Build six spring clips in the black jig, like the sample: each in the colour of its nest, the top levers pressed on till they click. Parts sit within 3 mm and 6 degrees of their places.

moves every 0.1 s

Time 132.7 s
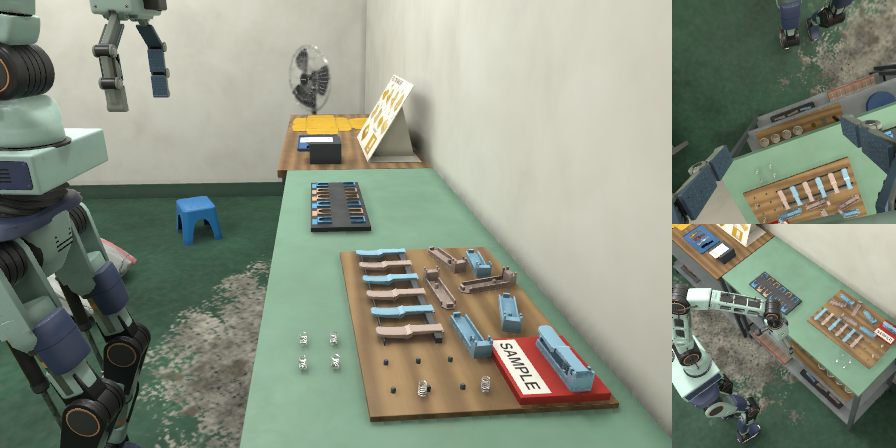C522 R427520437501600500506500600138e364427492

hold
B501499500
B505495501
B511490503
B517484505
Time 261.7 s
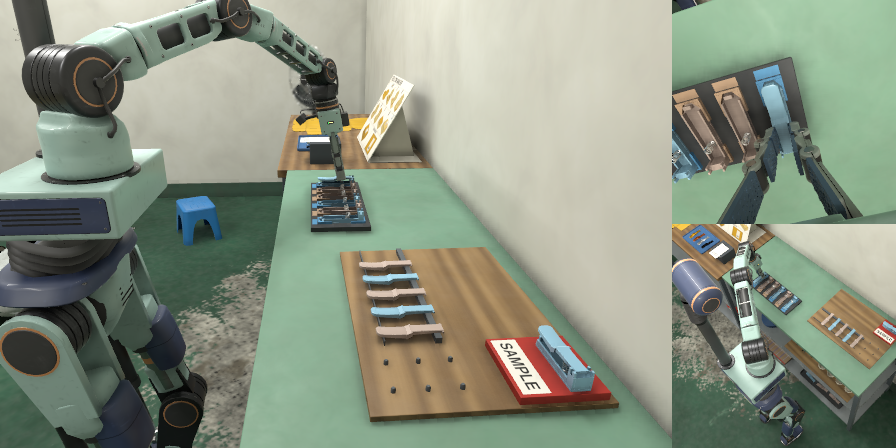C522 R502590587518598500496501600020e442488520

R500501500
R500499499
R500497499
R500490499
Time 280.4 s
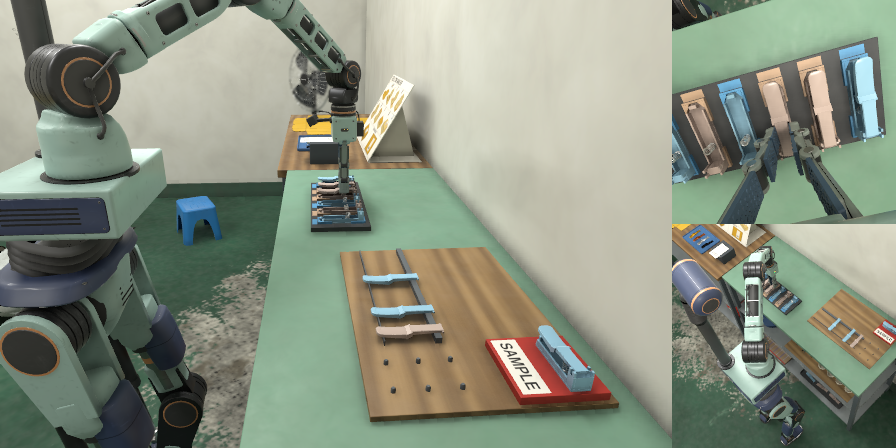C522 R504590559501600500495500600017e453474505

hold
hold
hold
R499505500
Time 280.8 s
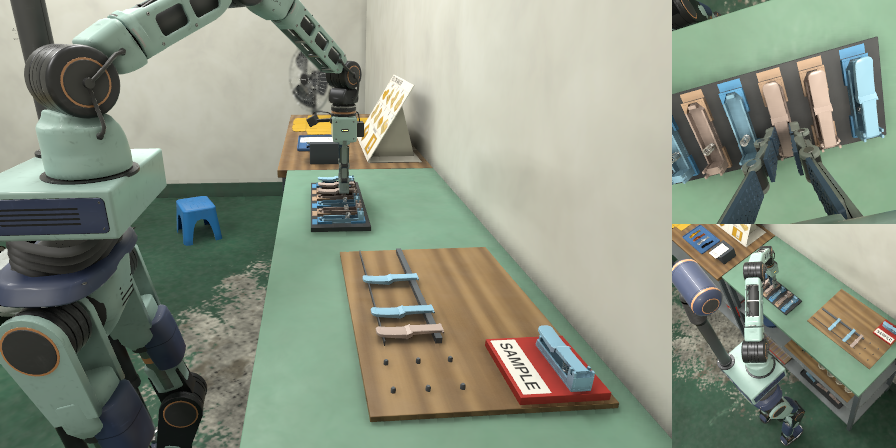C522 R504590559500600500495500600017e453474505

R499501500500500501512
R499500500
hold
hold
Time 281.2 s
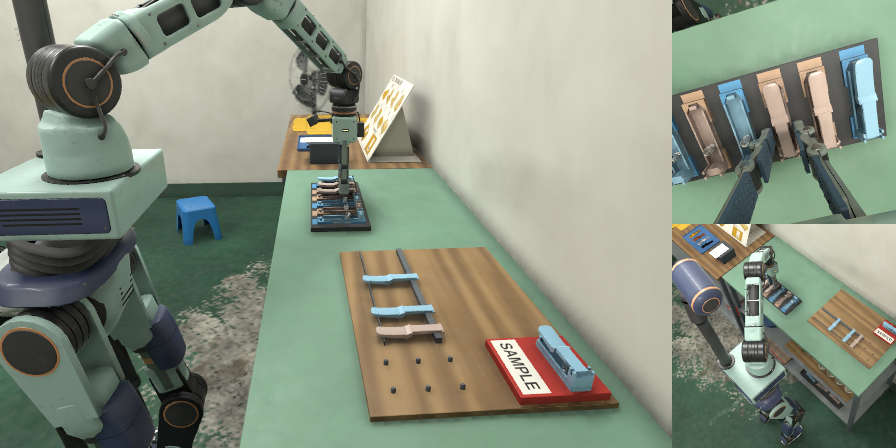C522 R504590559499600500495500600029e453474505

R501498499
R501490498
R501482494
R505484476
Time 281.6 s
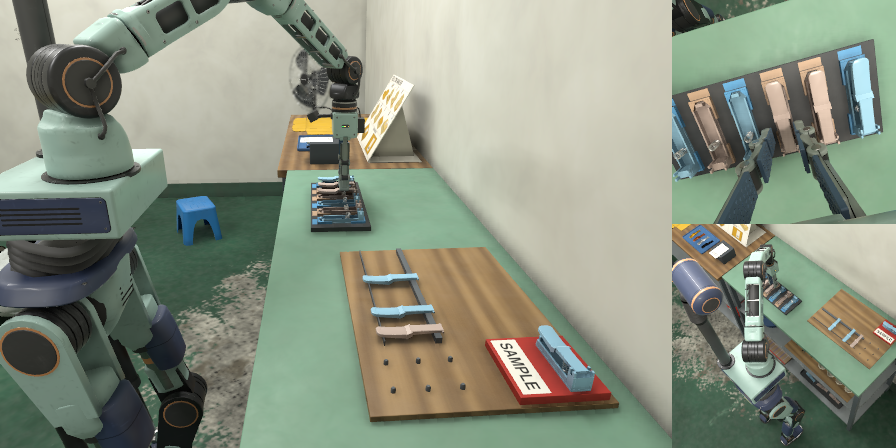C522 R504586558499600500495500600029e453471503

R509491457
R512496447
R511498446
R511500445
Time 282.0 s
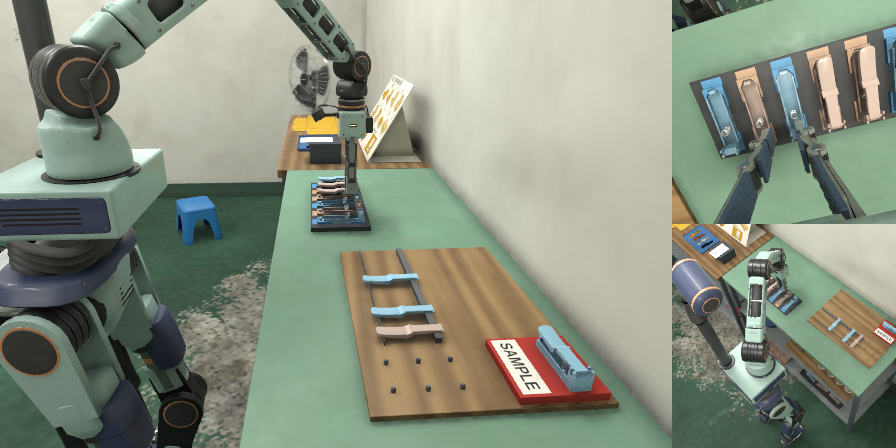C522 R509583537500600500495500600029e455461492

R511500446
R511500447499499500500
R512500446
R512500445
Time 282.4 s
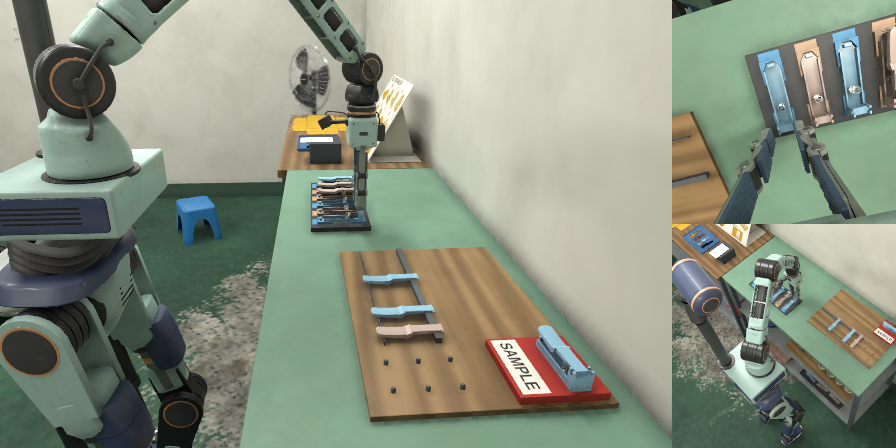C522 R513583516500600500494500600029e458455481

R511500446
R511500447
R512500446
R512500446
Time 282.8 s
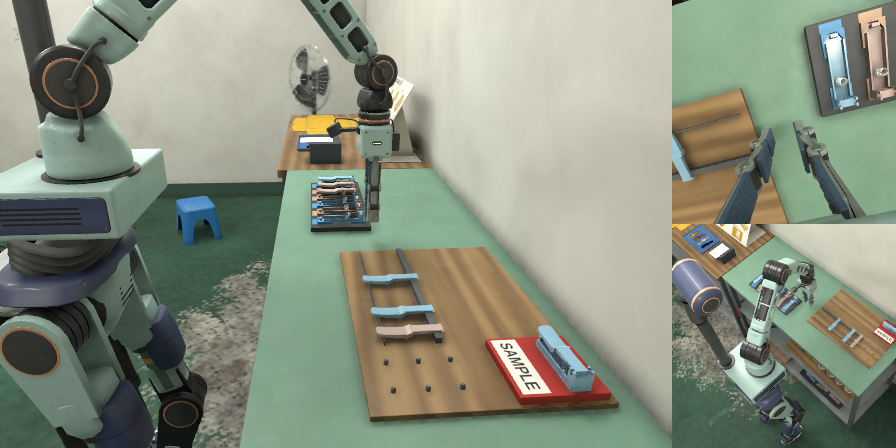C522 R518583493500600500494500600029e460452469

R511500445
R511500446500499500500
R511500446
R512500445
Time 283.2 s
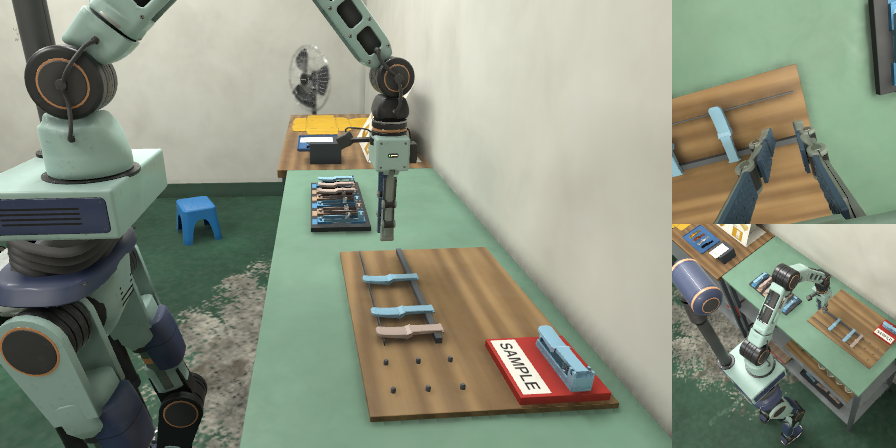C522 R524583466500600500493500600029e463452456

R511501448
R509505454
R508510464
R505514479
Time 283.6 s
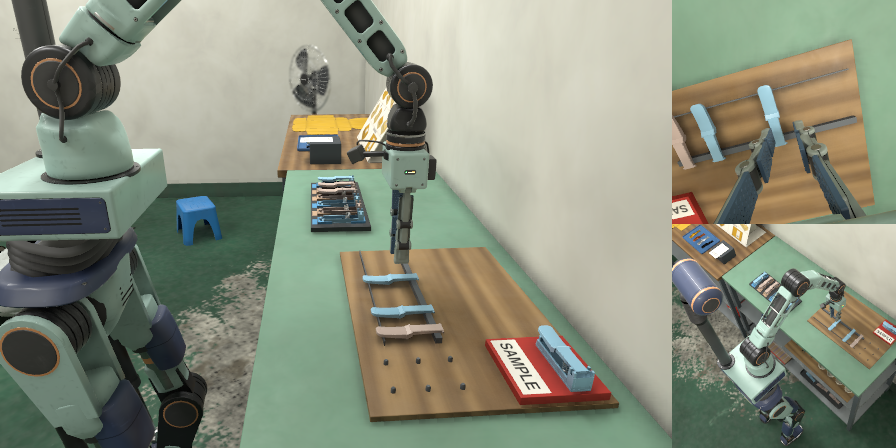C522 R528586446500600500493500600029e466454445

R502514493
R500508499
R500502500
hold
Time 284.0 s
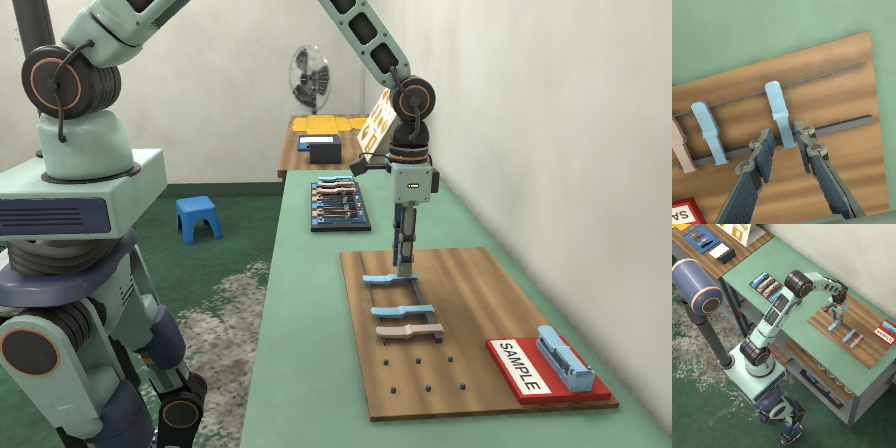C522 R529589444500600500494500600029e468456444

hold
R500504501
R500509501
R500511500
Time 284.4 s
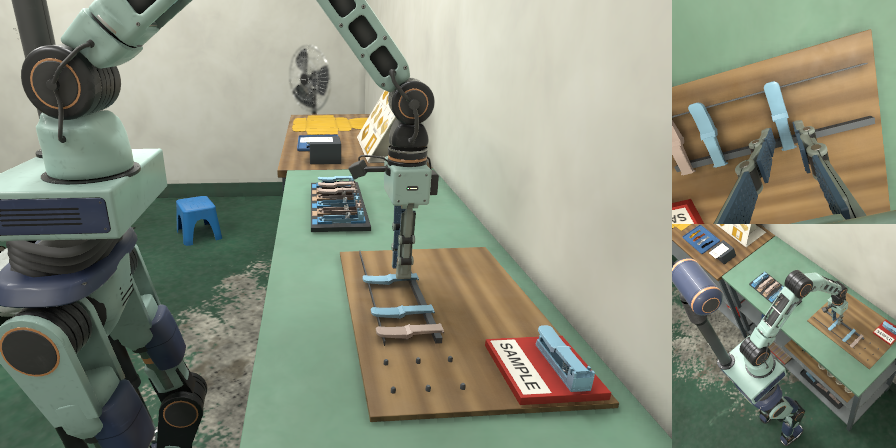C522 R529591444500600500494500600029e469457445

R500510500
R500506500
R500503500
hold
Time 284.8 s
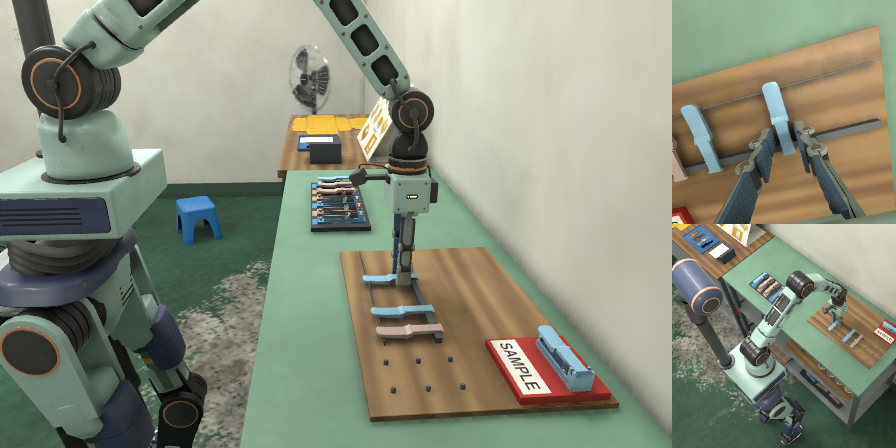C522 R529594444500600500494500600029e470459445

R500501500500500500471
hold
hold
hold
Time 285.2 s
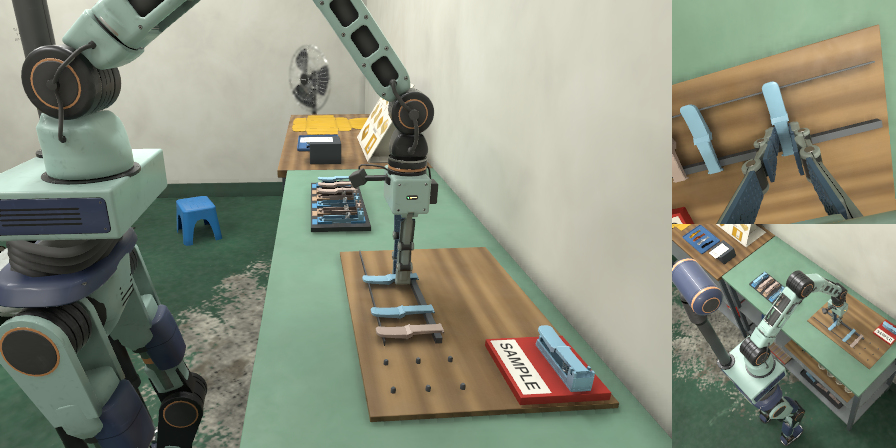C522 R529594444500600500494500600018e470459445

hold
hold
hold
hold
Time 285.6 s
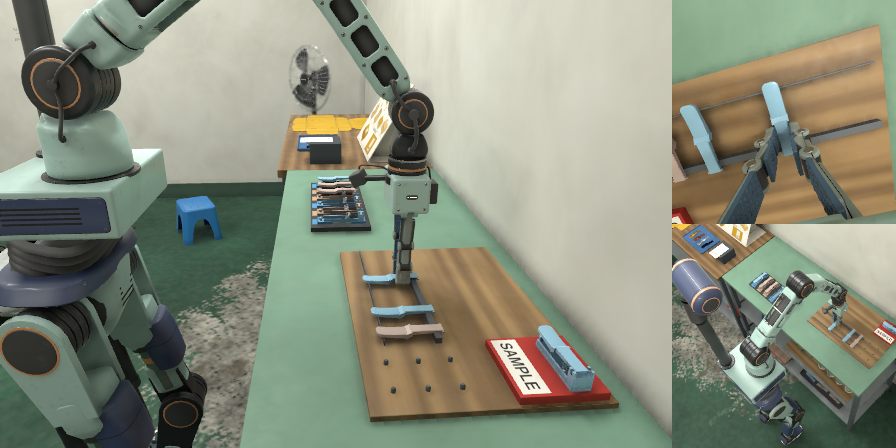C522 R529594444500600500494500600017e470459445

R499490500
R499479504
R496474520
R491477537
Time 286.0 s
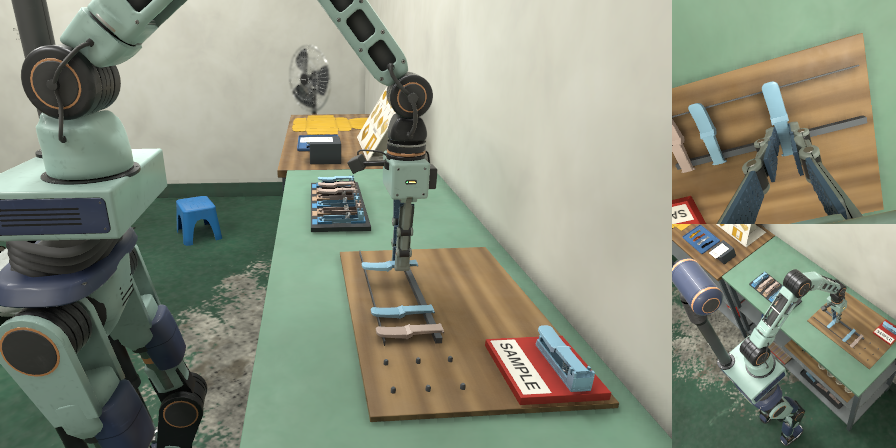C522 R528587448500600500494500600017e467455446

R489485548
R488493552
R488499553
R488500553
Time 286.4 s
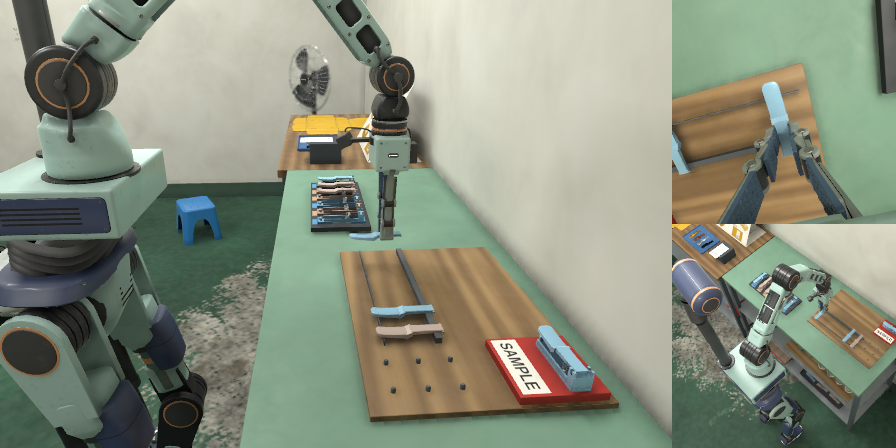C522 R523583469500600499494501600017e462451458

R488500554
R488500553500501500500
R487500554
R487500554
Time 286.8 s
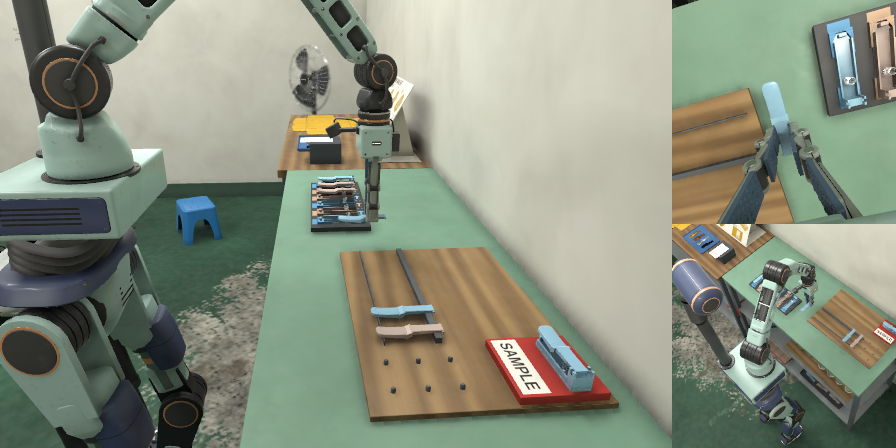C522 R517583493500600499495501600017e459452471

R488500554
R488501554501500500500
R488501554
R488500554
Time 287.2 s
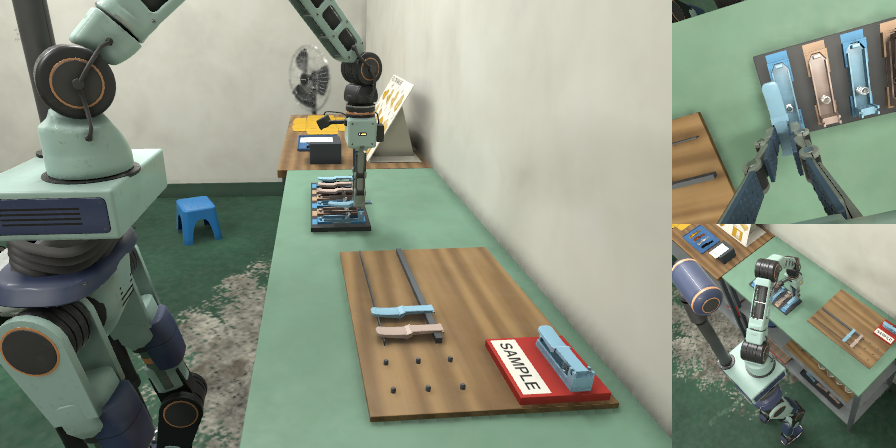C522 R512583517500600500495500600017e456455482

R487500553500501500500
R488500552
R490502546
R492504538
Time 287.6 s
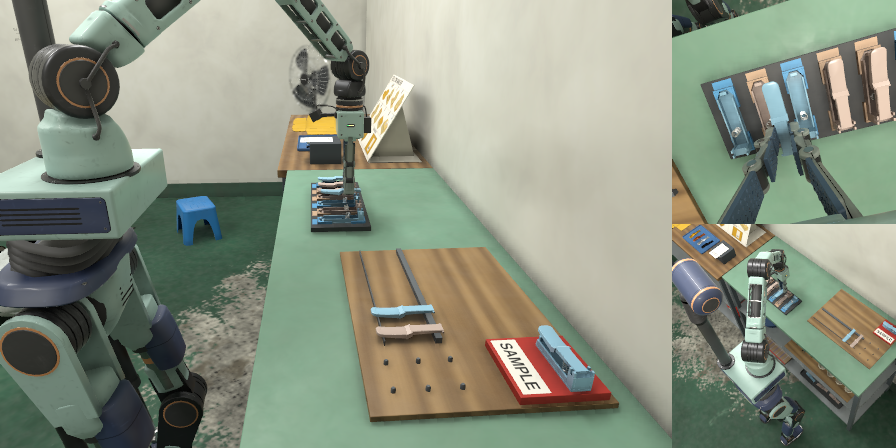C522 R506583539500600499496501600017e453461494

R495509523
R498512509
R500508501
hold
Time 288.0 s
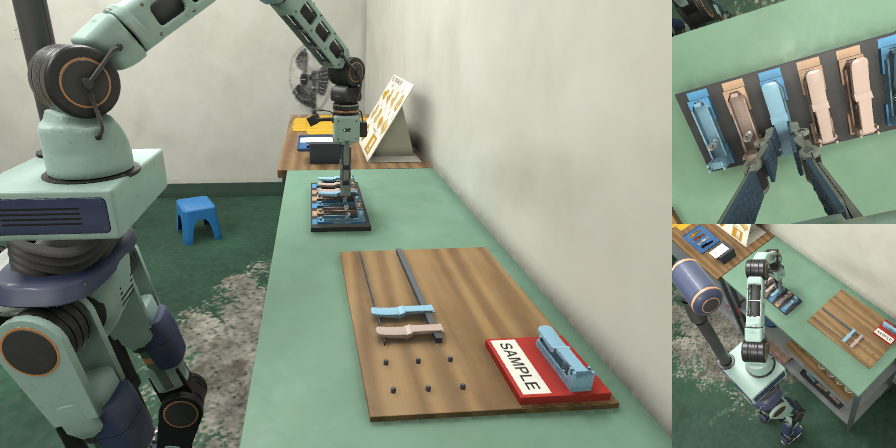C522 R505587545500600499496501600017e454465498

hold
hold
R501503500
R501505500501500500500
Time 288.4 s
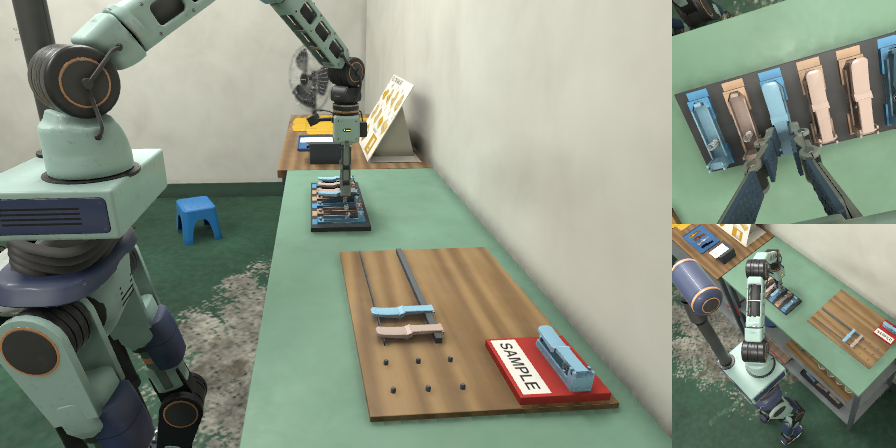C522 R505587545500600500496500600017e454465498

R500506500
R500506499
R500507499
R500508500
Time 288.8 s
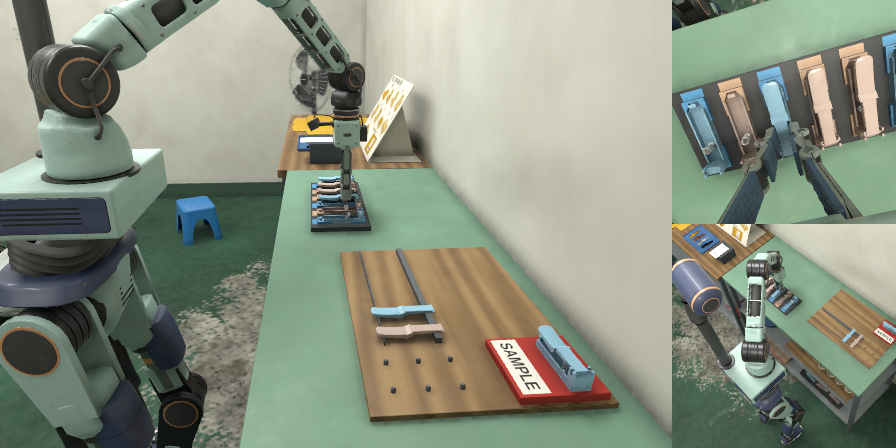C522 R505590545500600501496499600017e454466498

R499509500
R499511500
R499511500
R500511500
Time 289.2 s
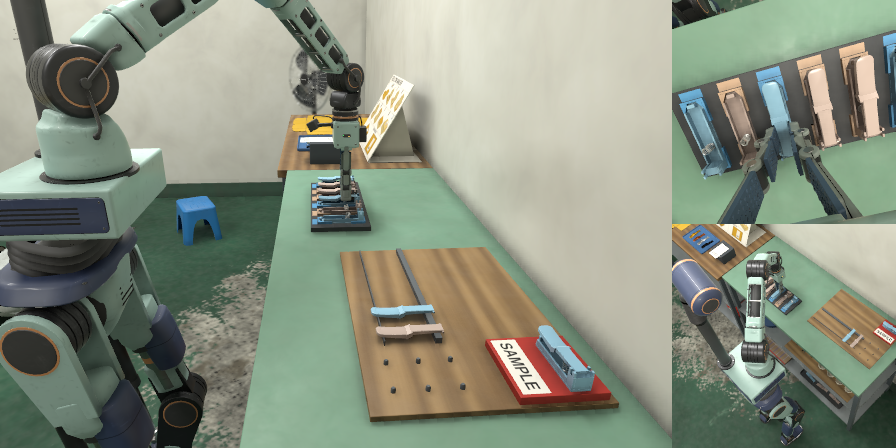C522 R505590545501600501496499600017e454466498

hold
hold
R500506500
R500501500500500501512
hold
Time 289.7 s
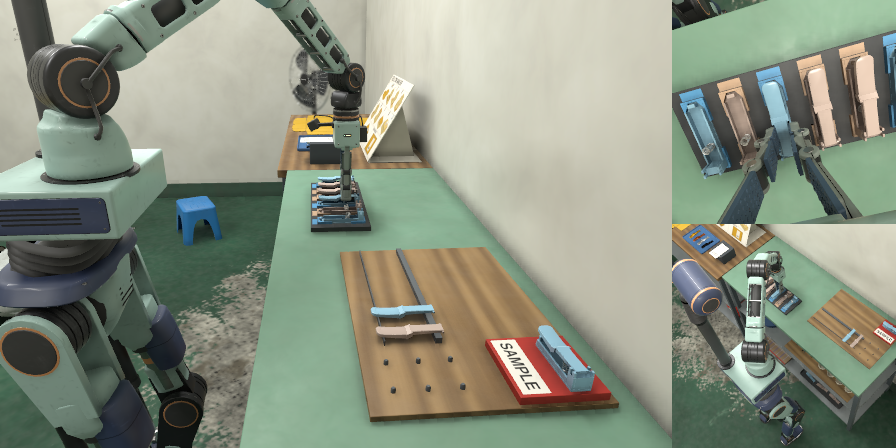C522 R505590545500600501496499600017e455466498

R500501500
hold
R500497500
R500489499
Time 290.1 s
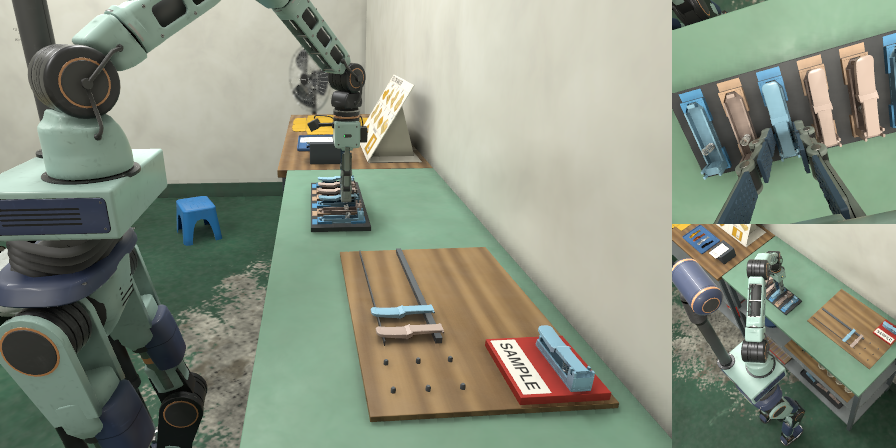C522 R505590545499600501496499600029e455466498

R501481494
R504483475
R508491456
R510497446
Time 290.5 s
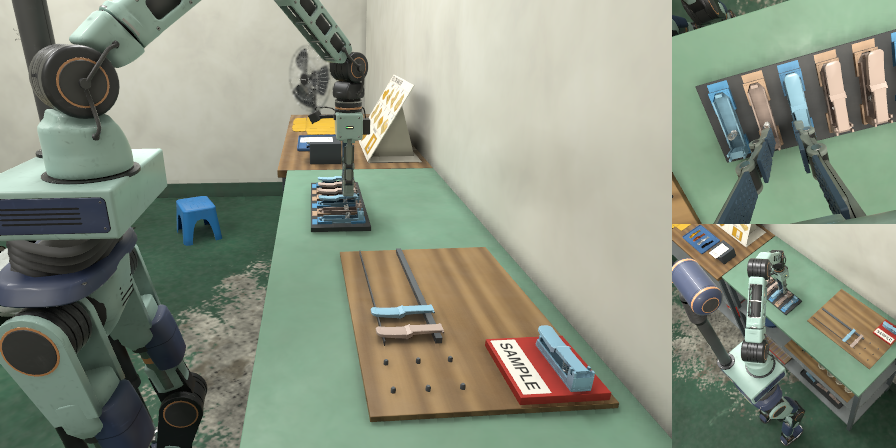C522 R507584535500600501496499600029e454459491

R510499445
R510499446
R510500445
R510500445
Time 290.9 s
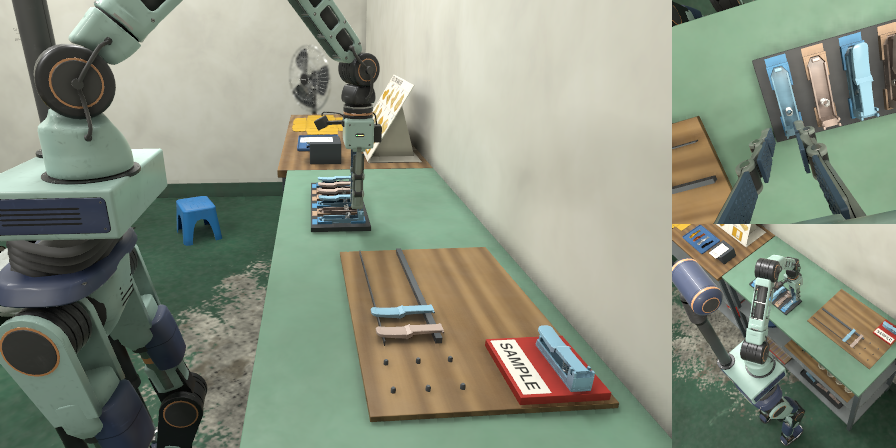C522 R512584511500600501496499600029e457453479

R510500445499499500500
R510500445
R510500446
R510500445
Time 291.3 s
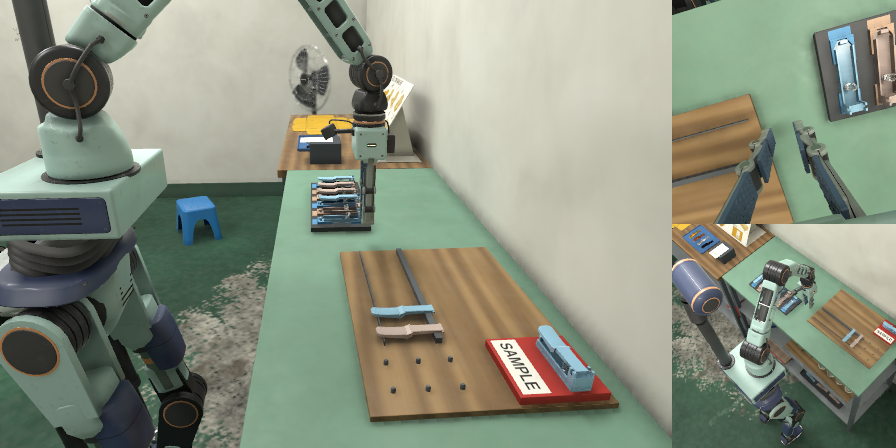C522 R516584487500600501495499600029e459450466

R509500445
R509500446
R510500445
R511500444
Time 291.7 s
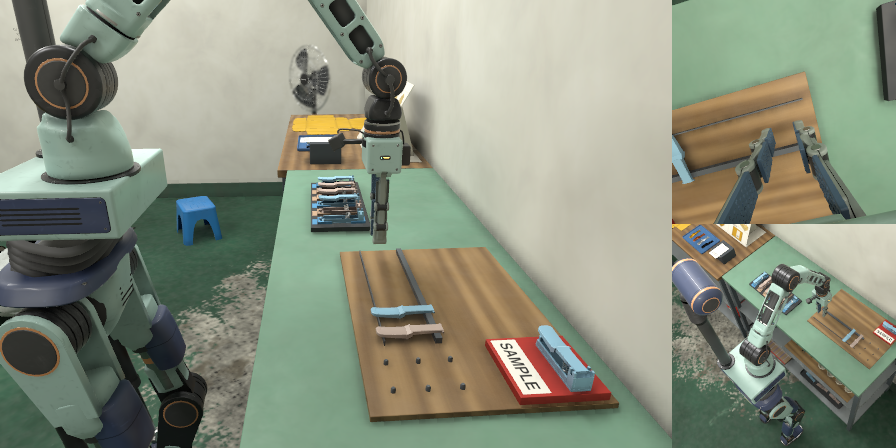C522 R521584463500600501495499600029e462450454

R510500444
R510500445
R510500446
R510501445499499500500
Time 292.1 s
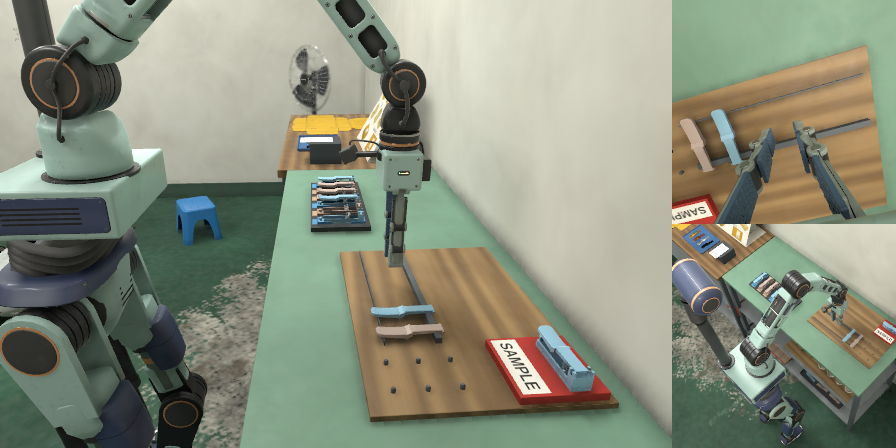C522 R525583441500600501495499600029e464451441

R510500446
R510500446
R509501447
R509505453
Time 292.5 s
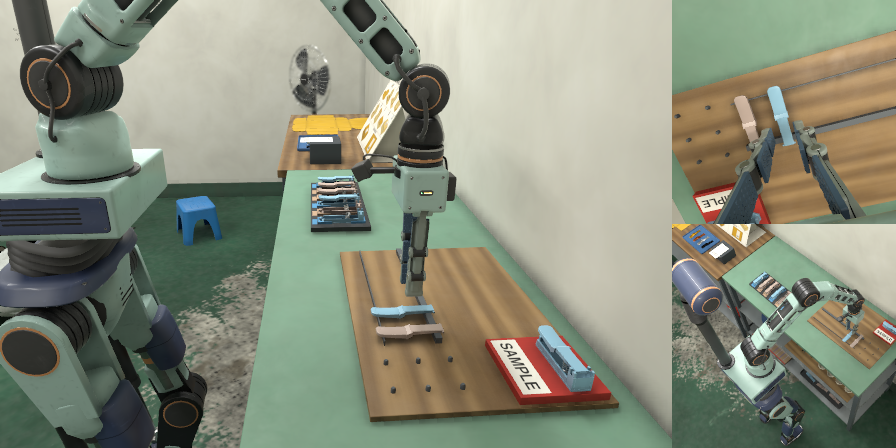C522 R530584415500600500494500600029e466456429

R507510462
R504514479
R501514492
R501508500
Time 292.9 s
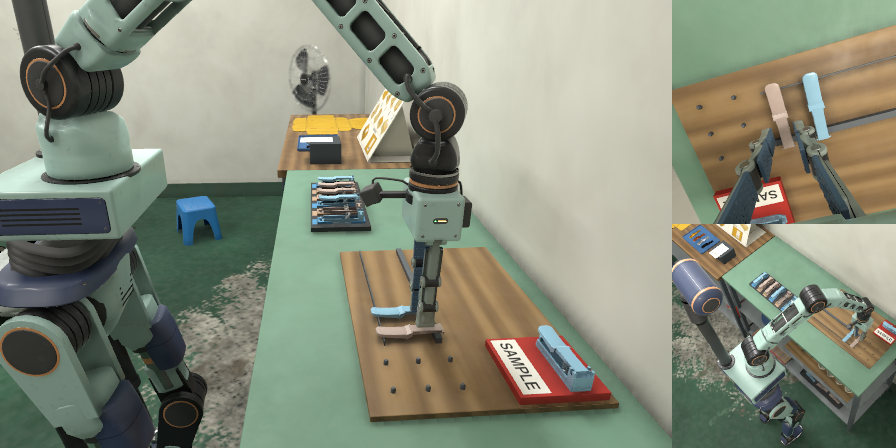C522 R532589404499600500494500600029e469461423

R500503500
hold
hold
R501504500500500499500
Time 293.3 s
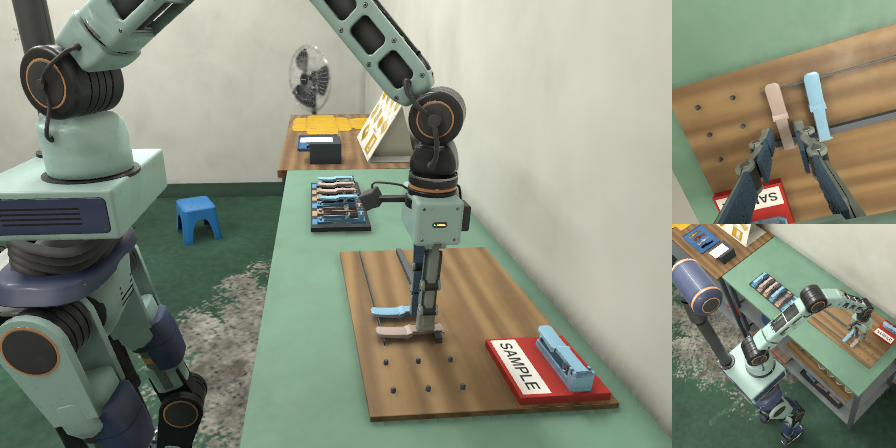C522 R532590404500600500494500600029e469462423

R501508500
R501511500
R501510500
R500506500
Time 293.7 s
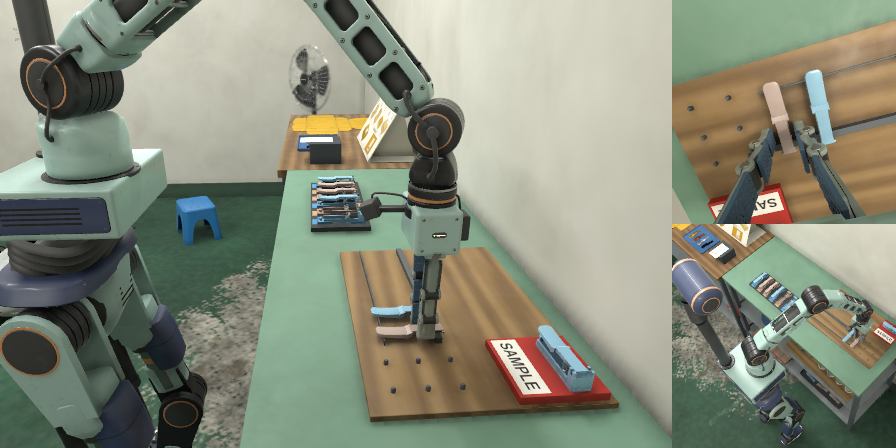C522 R532594404501600500494500600029e470464422

R500503500
hold
R500500500500499500471
hold
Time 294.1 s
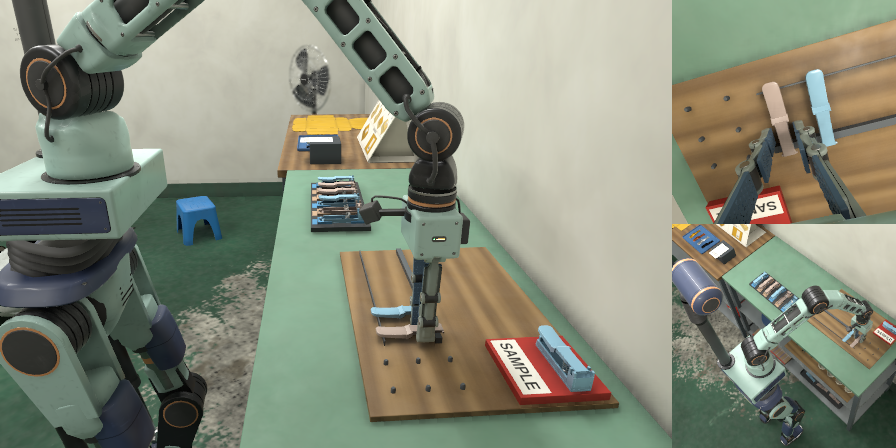C522 R532594404501600500493500600029e470464422

hold
hold
hold
hold
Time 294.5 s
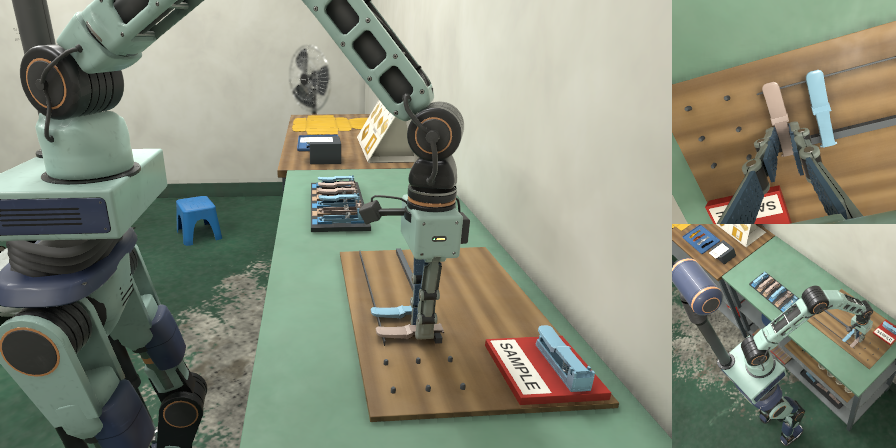C522 R532594404501600500493500600017e470464422

hold
hold
R500490501
R499479505
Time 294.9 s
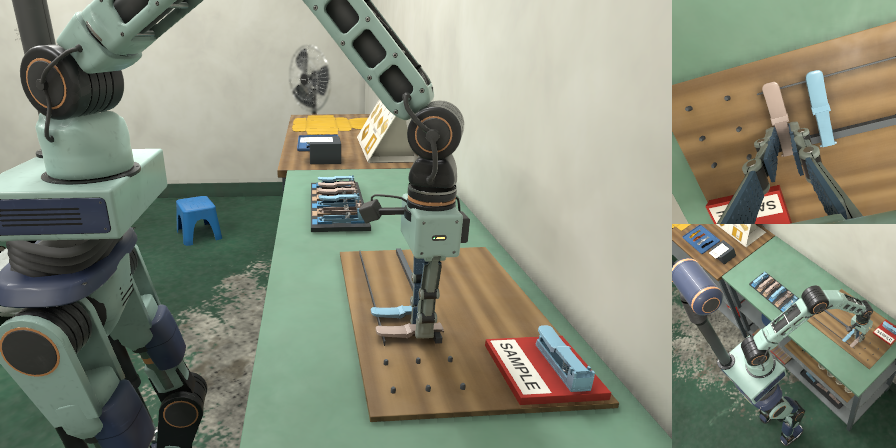C522 R532593404501600500493500600017e470463422

R496474520
R492477537
R491485549500501500500
R490493554
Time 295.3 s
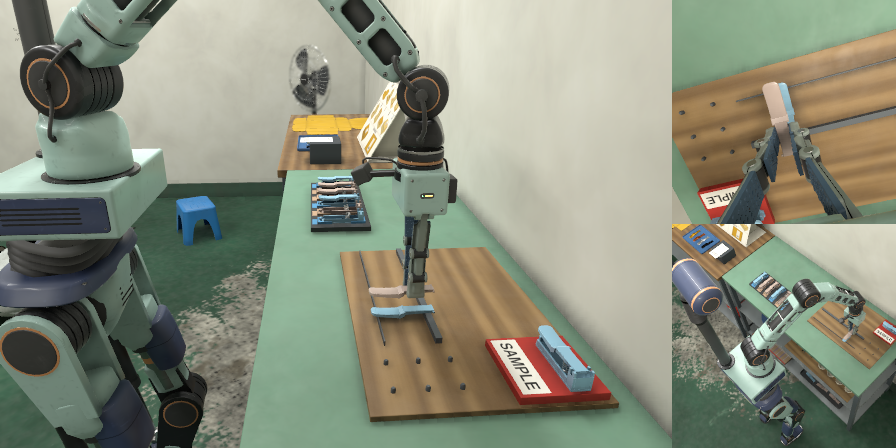C522 R529583418501600500493501600017e465454431

R489499555
R489500554
R489500554
R489499554
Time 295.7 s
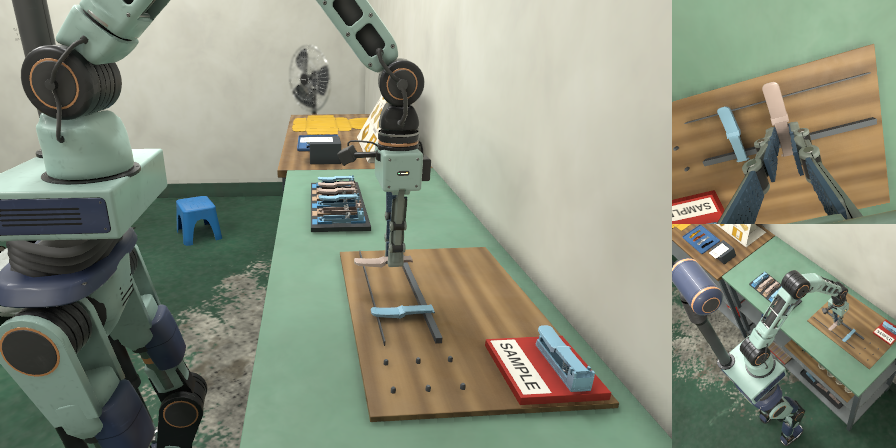C522 R525583439501600500494500600017e462450444

R489500555
R489500555
R489500555501501500500
R489500555
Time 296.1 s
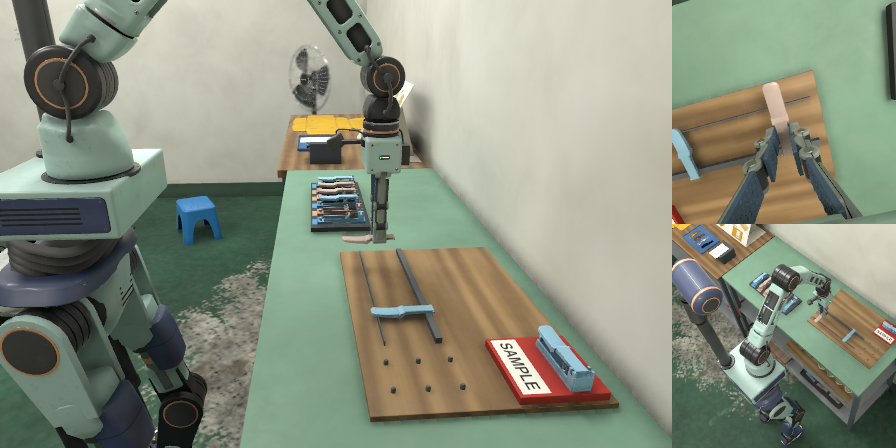C522 R519583466501600500494500600017e460448456

R489500555
R489500555500500501500
R489501554
R490500554
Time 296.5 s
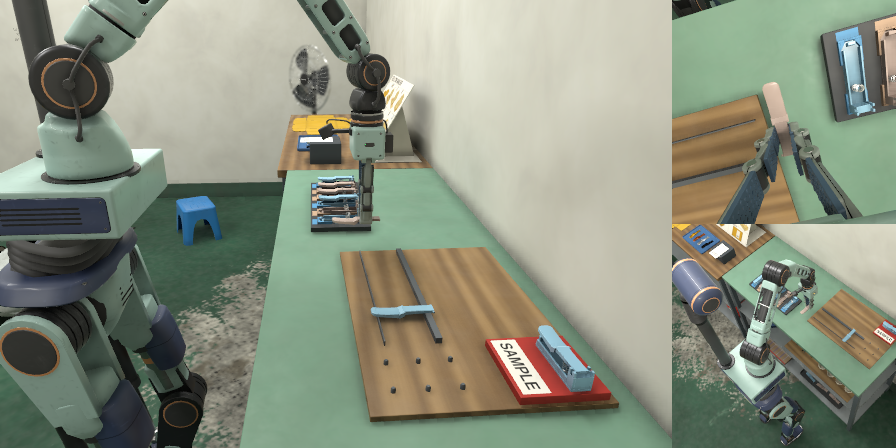C522 R514583490500600500495500600017e458450469

R489500554501501500500
R489500555
R489501554
R490500553
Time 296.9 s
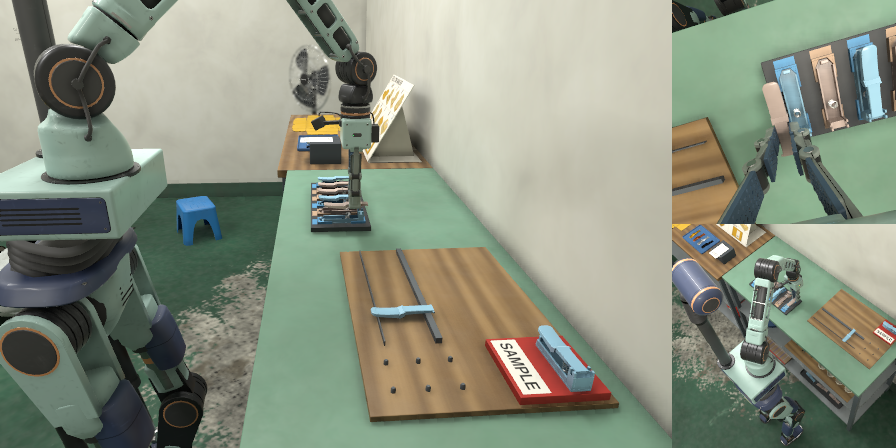C522 R509583514500600500496500600017e455453481

R491502548
R492504539
R495508524
R498511509
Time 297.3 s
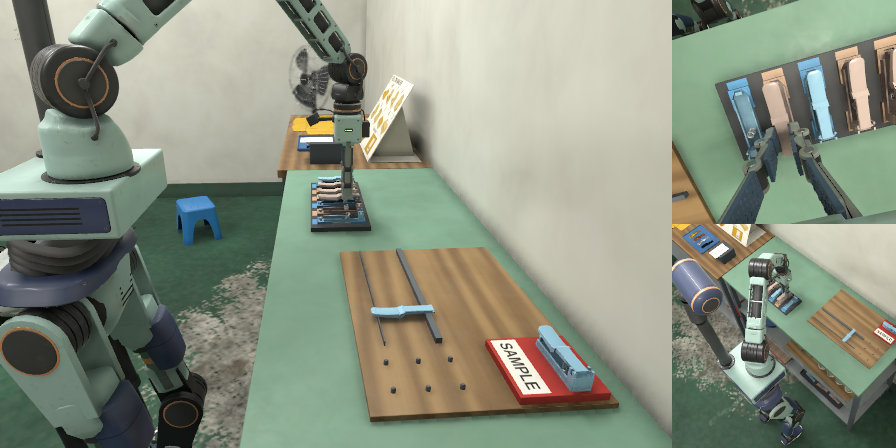C522 R506585531500600500496500600017e454458490

R500508501
R500503500
hold
hold
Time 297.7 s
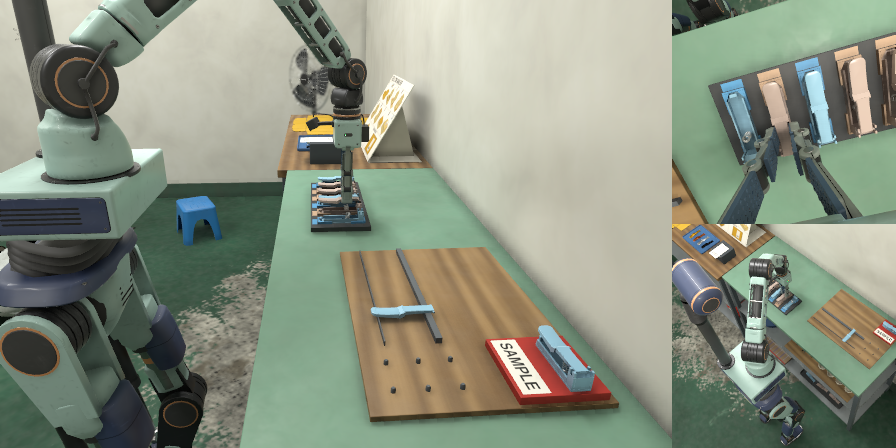C522 R506587531500600501496499600017e454459490

R501502500499500500500
R501505500
R500506500499500500500
R500506500
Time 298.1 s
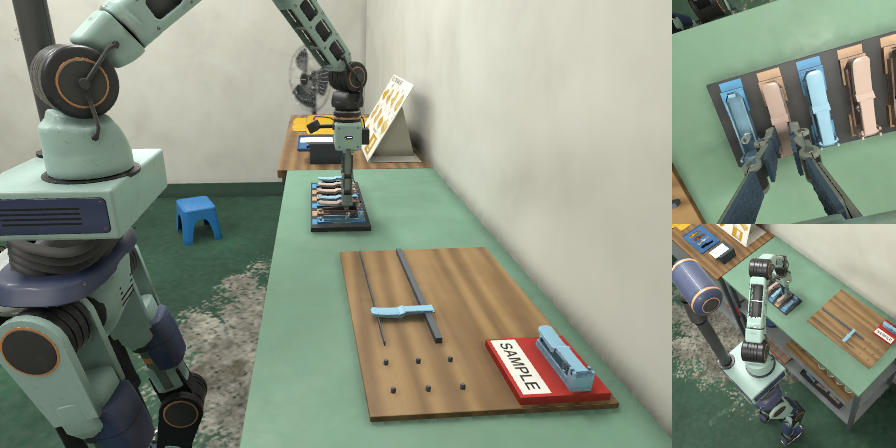C522 R506589531500600499496501600017e455460491

R500506500
R500507500
R500508500
R500510500
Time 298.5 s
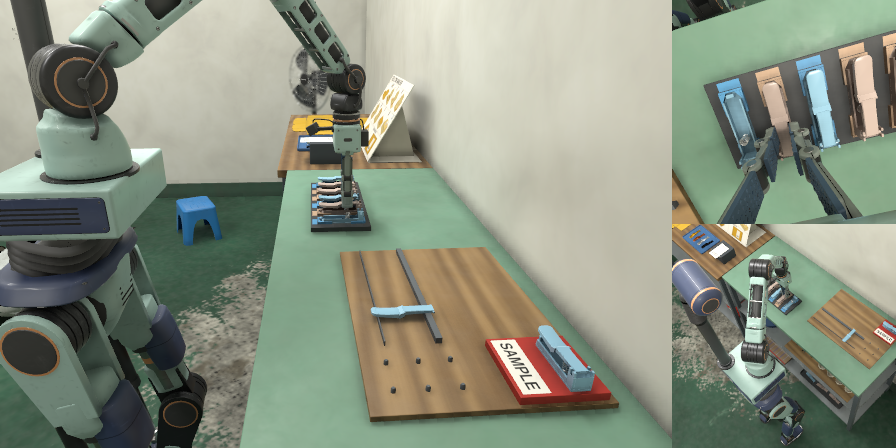C522 R506590531501600500496500600017e455461492

R500511499
hold
R500510500
hold
hold
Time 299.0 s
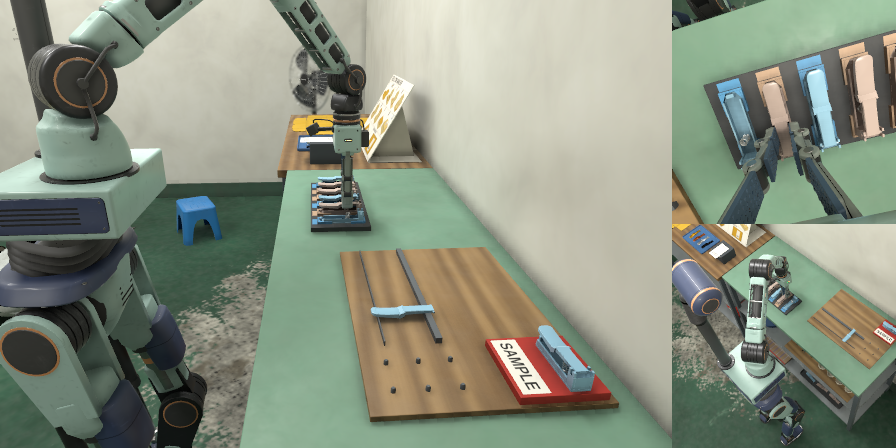C522 R506590531501600500496500600017e455461492

R500505500
R500501500500500501512
R500500500
hold
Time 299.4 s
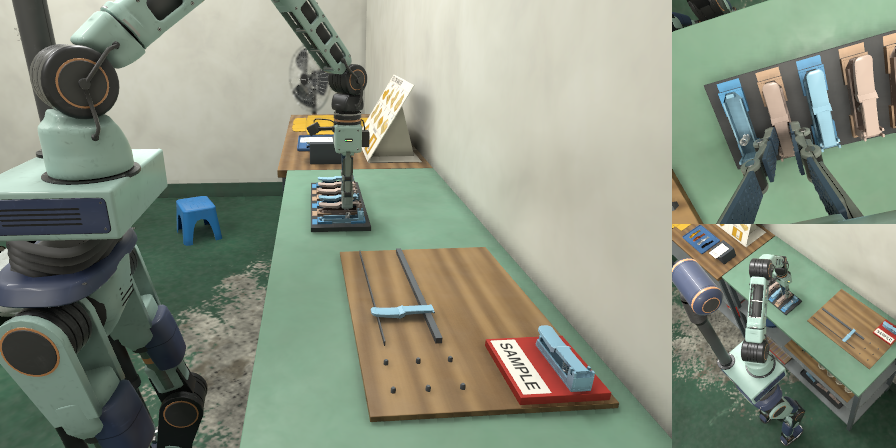C522 R506590531500600499496501600024e455461492

hold
R500498500
R500490499
R501482494
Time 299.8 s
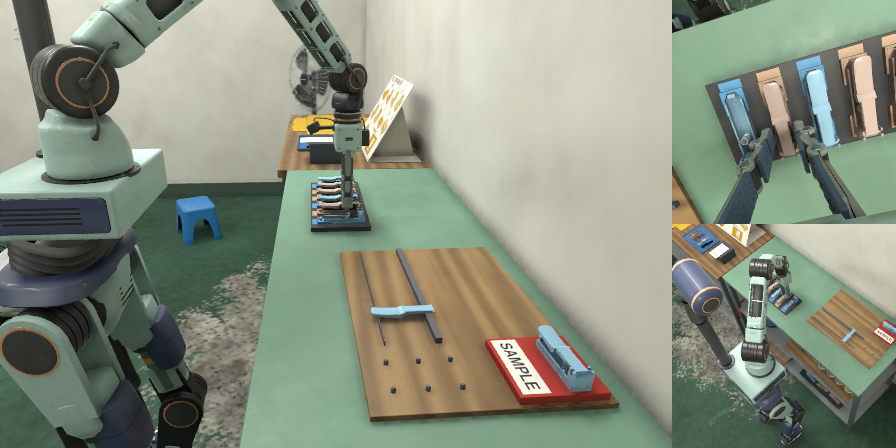C522 R506589531500600499496500600029e455460491

R505483476
R509491457
R512497448
R512499446
